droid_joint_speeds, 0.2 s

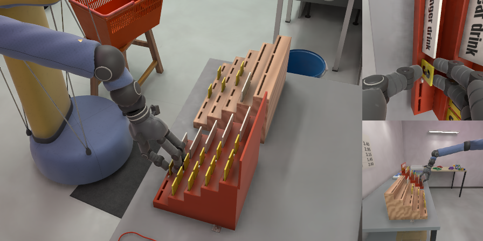R joints 96 84 -111 90 -54 -5 105, 702 -803 55, 38 -7 -92, 91 -16 39, 15, tips 0 -12 176, 15 26 178, -15 26 178. Torso joints 735. Base. Camera 938 -1644 1054, -16 71 -69, 98 18 -4

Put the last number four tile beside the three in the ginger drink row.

[0.00, 0.00, 0.00, 0.00, 0.00, 0.00, 0.00, 0.91, 0.000, 0.000, 0.000, 0.000, 0.000, 0.000, 0.000, 0.000, 0.000, 0.000, 0.000, 0.000, 0.00]
